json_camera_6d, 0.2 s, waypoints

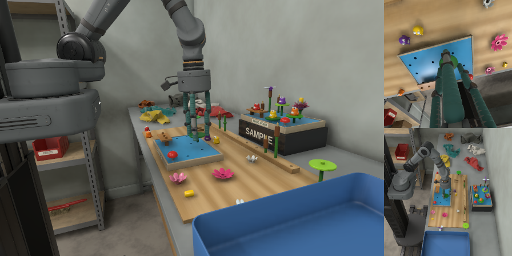R 17 17 695, 6 96 27, 75 14 -65, 52. Base. Camera 279, -5 -96 -26
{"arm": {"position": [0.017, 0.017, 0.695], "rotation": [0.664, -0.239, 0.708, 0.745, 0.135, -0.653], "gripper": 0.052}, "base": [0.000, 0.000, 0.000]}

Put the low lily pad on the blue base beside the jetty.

{"arm": {"position": [-0.034, 0.022, 0.684], "rotation": [0.658, -0.228, 0.718, 0.752, 0.145, -0.643], "gripper": 0.046}, "base": [0.000, 0.000, 0.000]}
